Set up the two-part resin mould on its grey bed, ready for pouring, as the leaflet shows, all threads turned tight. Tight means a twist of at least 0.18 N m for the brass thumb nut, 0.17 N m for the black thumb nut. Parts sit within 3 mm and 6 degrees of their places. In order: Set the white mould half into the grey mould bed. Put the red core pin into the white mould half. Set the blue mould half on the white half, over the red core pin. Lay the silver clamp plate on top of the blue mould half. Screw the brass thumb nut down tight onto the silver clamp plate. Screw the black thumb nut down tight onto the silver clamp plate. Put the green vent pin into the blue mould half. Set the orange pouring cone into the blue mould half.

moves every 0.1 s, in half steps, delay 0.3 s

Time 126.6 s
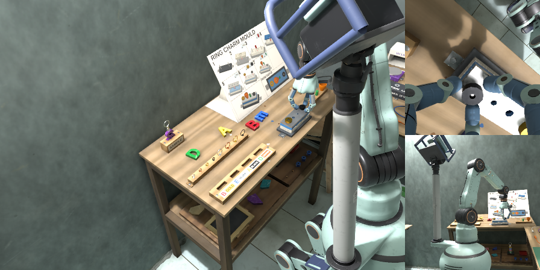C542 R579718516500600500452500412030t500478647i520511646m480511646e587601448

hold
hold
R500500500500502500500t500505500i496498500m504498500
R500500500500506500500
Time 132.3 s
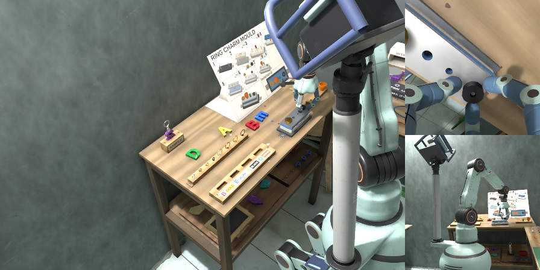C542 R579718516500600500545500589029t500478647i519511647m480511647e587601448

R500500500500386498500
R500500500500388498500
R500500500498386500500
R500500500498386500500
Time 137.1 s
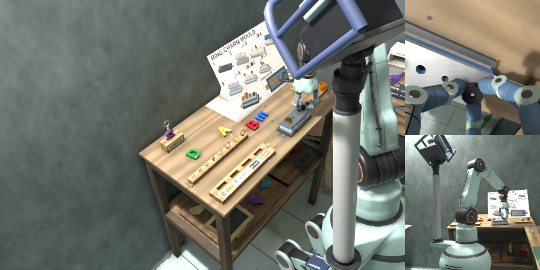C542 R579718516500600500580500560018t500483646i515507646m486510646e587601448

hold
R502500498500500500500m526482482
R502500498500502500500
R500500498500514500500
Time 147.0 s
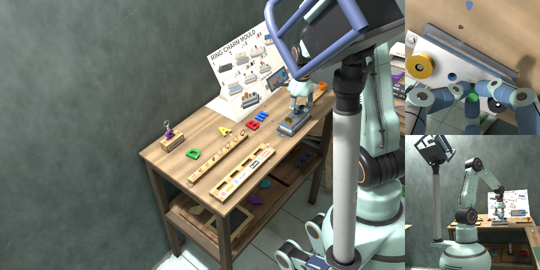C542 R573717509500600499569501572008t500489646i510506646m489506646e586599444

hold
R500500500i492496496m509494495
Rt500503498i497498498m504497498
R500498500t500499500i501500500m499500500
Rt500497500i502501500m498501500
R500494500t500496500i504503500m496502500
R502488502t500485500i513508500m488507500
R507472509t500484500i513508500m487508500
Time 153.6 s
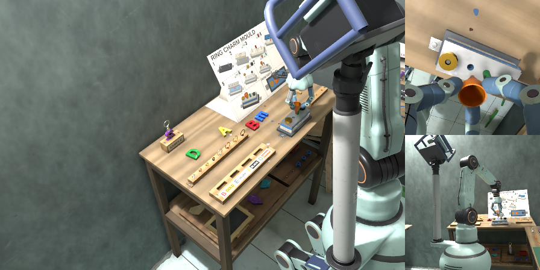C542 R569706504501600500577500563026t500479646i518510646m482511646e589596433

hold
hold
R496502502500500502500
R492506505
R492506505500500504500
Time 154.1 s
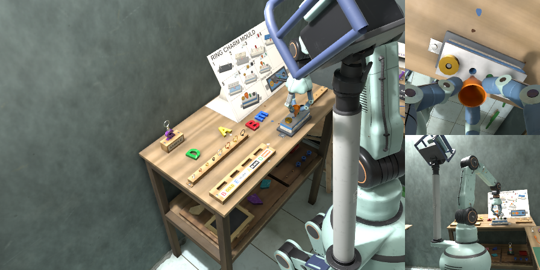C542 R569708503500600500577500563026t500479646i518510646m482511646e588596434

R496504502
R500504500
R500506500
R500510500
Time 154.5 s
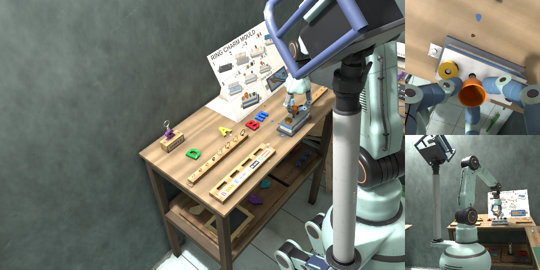C542 R568709504498600500577502563026t500479646i518510646m482511646e588596435

R500510500
R500510500
R500510500
R500510500
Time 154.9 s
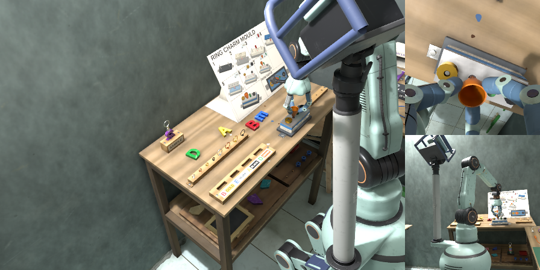C542 R568711504498600500577502563026t500479646i518510646m482511646e588597436

R500510498
R500510498
hold
R500500500
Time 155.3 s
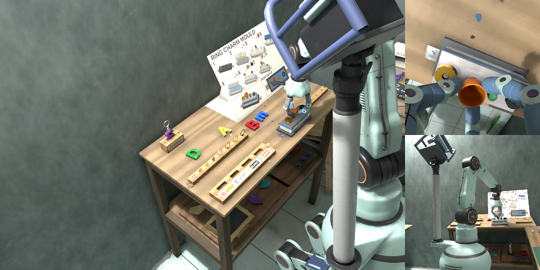C542 R568713504498600500577502563026t500479646i518510646m482511646e587597437

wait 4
Rt500509496m509493496
Rt500508497i493496498m508494497
R500500502t500503499i497498499m503497499
Rt500499500i501500500m499500500
R500500500t500497500i502501500m498501500
R500498500t500495500i504502500m496502500
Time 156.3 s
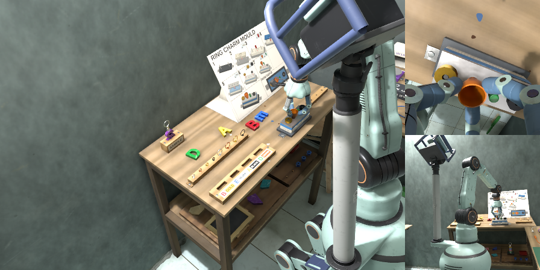C542 R568714504498600500577502563026t500479646i518510646m482511646e587597438

R500496500t500485500i513508500m487508500
R500490500t500474500i523513500m478513500
R500472500m480512500
R500450500500500498500i514508500
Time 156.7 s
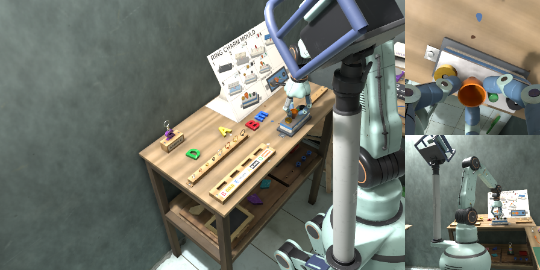C542 R568713504498600500577502563031t500476646i520511646m479512646e587597438

R496428500
R492412503500500498500
R488416503500500498500
R482432506
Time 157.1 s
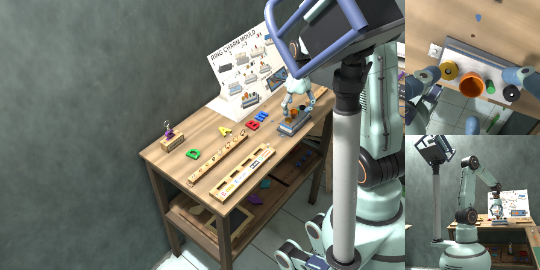C542 R568707504498600500577501563079t500451646i541523646m459524647e588596434

R479454508
R479476508
R484490505
hold
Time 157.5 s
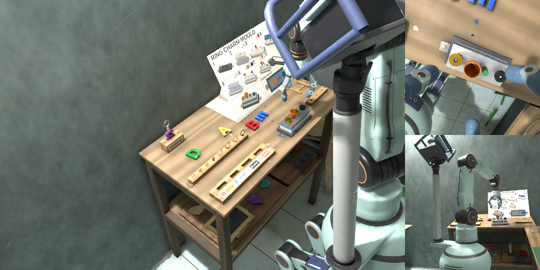C542 R565690505499600500577500563083t500450646i543525646m457525646e590594428

hold
hold
hold
hold
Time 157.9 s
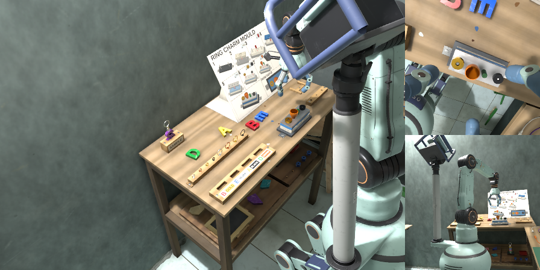C542 R562686506500600500577500563083t500450646i543525646m457525646e589594429

hold
hold
hold
hold
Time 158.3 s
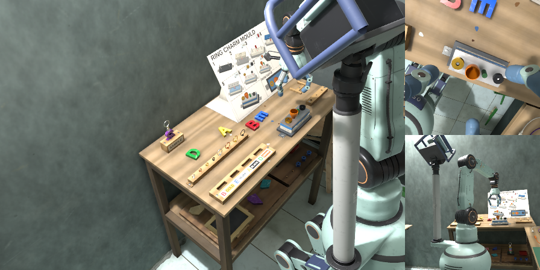C542 R562686506499600500577500563083t500450646i543525646m457525646e589594429

hold
hold
hold
hold
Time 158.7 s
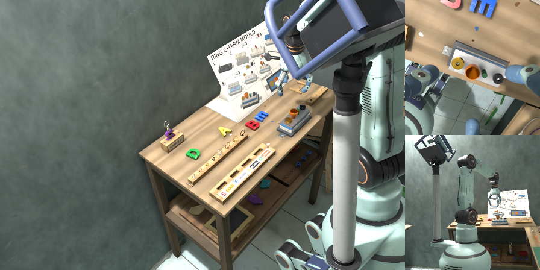C542 R562686506499600500577500563083t500450646i543525646m457525646e589594429

done
